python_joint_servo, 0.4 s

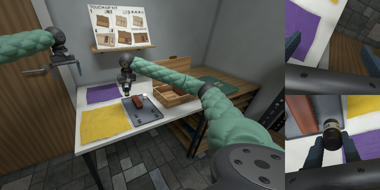R joints 66 58 -54 111 73 -102 55, 762 -361 127, 21 -3 -98, 16 99 0, 32. L joints 101 14 -88 71 98 -97 57, 904 -65 247, 0 0 -100, 0 100 0, 110. Torso joints 542. Base. Head -35 32. Camera 138 -55 522, 69 -48 -54, -57 -82 0
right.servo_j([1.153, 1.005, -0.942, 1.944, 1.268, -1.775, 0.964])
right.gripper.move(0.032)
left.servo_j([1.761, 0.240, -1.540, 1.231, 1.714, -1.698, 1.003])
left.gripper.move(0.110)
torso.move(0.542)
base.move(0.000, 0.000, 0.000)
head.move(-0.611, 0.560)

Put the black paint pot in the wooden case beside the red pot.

right.servo_j([1.158, 1.115, -0.893, 1.974, 1.340, -1.784, 0.904])
right.gripper.move(0.027)
left.servo_j([1.763, 0.239, -1.540, 1.230, 1.714, -1.699, 1.004])
torso.move(0.541)
head.move(-0.609, 0.560)
